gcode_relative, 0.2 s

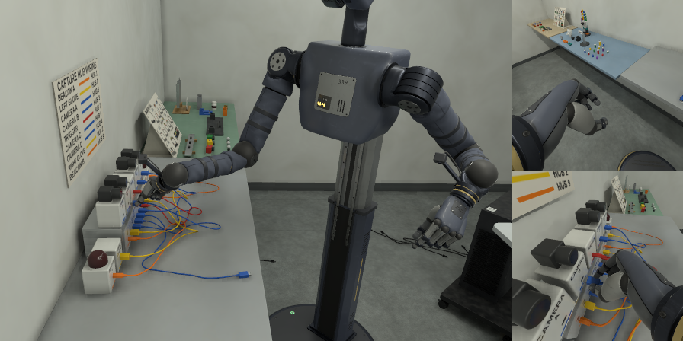R 541 -424 136, 44 -44 -78, -70 -72 0, 1, tips 16 34 124, 16 60 126, 6 40 64, -9 38 59, -20 38 54. L 265 371 241, 19 -49 -85, -93 -36 0, 17, tips 15 -24 124, 15 -69 126, 6 -43 74, -9 -40 66, -21 -39 60. Base. Camera 1180 630 776, -69 -60 -40, -67 74 5

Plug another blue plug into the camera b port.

T1 G91 G1 X3.3 Y-2.8 Z0.3 A0.0 B0.2 C-0.3 S0.0
T2 G91 G1 X0.0 Y0.0 Z0.0 A0.0 B0.0 C0.0 S17.0
